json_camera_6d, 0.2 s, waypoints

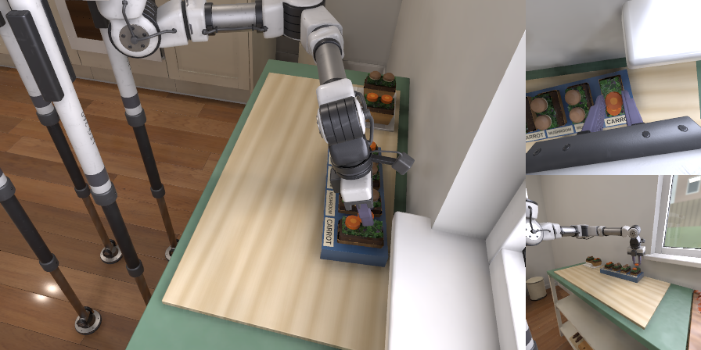R 199 71 792, 34 70 63, -16 70 -69, 29. Base. Camera 1545, 0 -70 -71
{"arm": {"position": [0.199, 0.071, 0.792], "rotation": [0.926, -0.134, -0.353, -0.162, 0.703, -0.692], "gripper": 0.029}, "base": [0.000, 0.000, 0.000]}

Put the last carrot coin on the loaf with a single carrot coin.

{"arm": {"position": [0.216, 0.076, 0.803], "rotation": [0.926, -0.142, -0.350, -0.154, 0.704, -0.693], "gripper": 0.027}, "base": [0.000, 0.000, 0.000]}
